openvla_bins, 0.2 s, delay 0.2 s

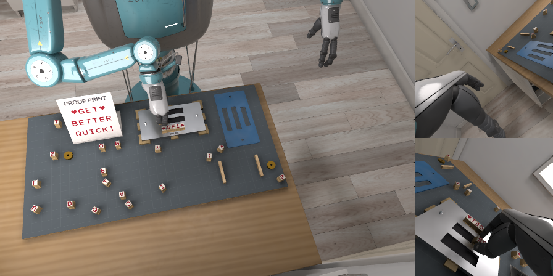R -139 -61 938, -4 46 89, 17 88 -44, 6, tips 16 32 124, 16 61 126, 7 45 64. L 343 -281 935, -5 43 90, -22 -89 41, 96, tips 15 12 123, 21 -106 124, 4 -106 125. Base. Camera 876, 5 -43 -90

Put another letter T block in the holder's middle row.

126 126 119 128 126 125 31 128 127 128 128 129 128 128 128 131 128 128 128 128 128 128 255 128 128 128 128 128 128 128 128 128 128 128 128
